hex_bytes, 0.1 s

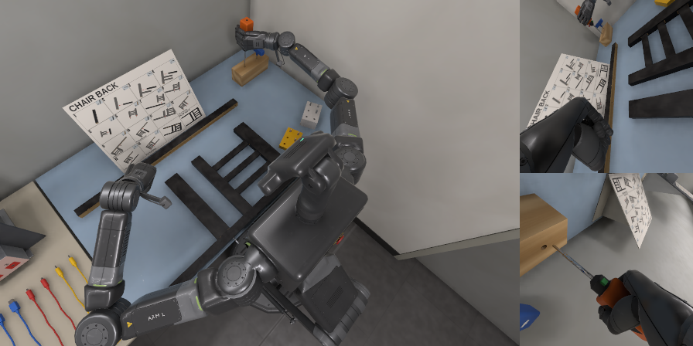R -34 711 997, -53 10 84, -84 9 -54, 0, tips 17 38 121, 18 57 122, 5 45 120, -12 53 121, -28 59 108. L -316 778 312, -26 97 5, -17 0 -99, 0, tips 21 -44 80, 17 -48 124, 6 -43 75, -10 -40 66, -22 -39 60. Base. Camera 930, 6 90 43, 100 -7 0

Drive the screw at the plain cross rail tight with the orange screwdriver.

7DF8607097B57A67D4FFF8008008008008008008008008008008008008008008008058037FB800800800FFF800800800800800800800800800800800800800800800800800800
